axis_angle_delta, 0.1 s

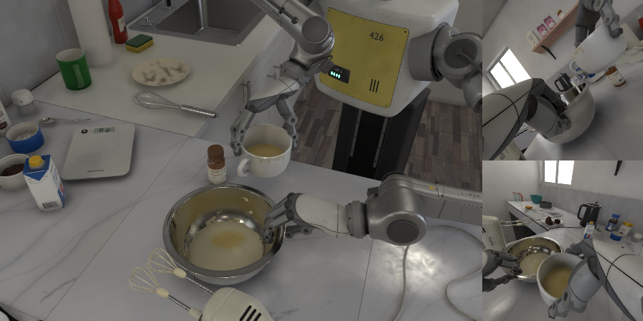R 509 17 162, 31 33 -89, 77 -64 2, 103, tips 10 -3 134, 26 117 131, 8 116 134, -10 113 132. L 618 124 77, 32 -52 -79, -41 67 -61, 3, tips 17 -39 134, 25 -59 135, 7 -56 136, -11 -59 132. Camera 1053 432 711, -56 -51 -65, -66 75 -1

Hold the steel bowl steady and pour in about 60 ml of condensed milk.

right position: -4.6 0.9 -1.5; rotation: 0.54 -0.40 -0.74 4.7; gripper: 8.9; thumb: -0.8 3.2 -0.1; index: -0.3 -2.2 0.5; middle: -0.1 -2.2 0.1; ring: 0.2 -1.1 0.2
left position: 0.0 0.0 0.0; rotation: -0.73 -0.66 0.17 0.1; gripper: 0.6; thumb: 0.0 0.2 0.0; index: 0.0 -0.3 0.0; middle: 0.0 -0.3 0.0; ring: 0.0 -0.3 0.0
